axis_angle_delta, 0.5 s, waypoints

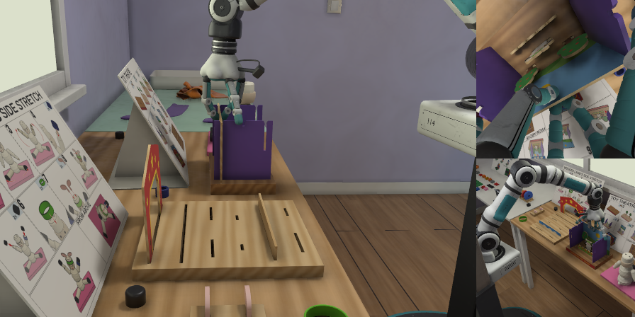R 605 -257 159, 5 0 -100, 99 -14 5, 1, tips 0 -6 146, 112 -36 129, 6 8 145, -6 8 145, -112 -36 129. Base. Camera 812 851 399, -21 -93 -30, -98 22 2

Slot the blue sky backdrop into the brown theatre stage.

position: 0.0 0.0 -0.2; rotation: 0.44 0.90 0.00 0.1; gripper: 2.4; thumb: 0.0 -1.6 -0.1; index: 0.0 0.0 0.0; middle: 0.6 0.8 0.0; ring: -0.6 0.7 0.0; little: 0.0 0.0 0.0
base: 0.0 0.0 0.0
